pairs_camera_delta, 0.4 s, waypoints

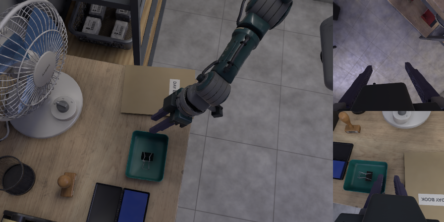R -30 33 869, -56 35 75, 10 -87 48, 26. L 343 307 603, -6 37 93, -57 -78 27, 80. Camera 897, 6 -37 -93

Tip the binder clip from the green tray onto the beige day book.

R: position x=-12 y=+26 z=+41 rotation rx=-3.4 ry=+0.1 rz=+1.4 | L: position x=+0 y=+0 z=+0
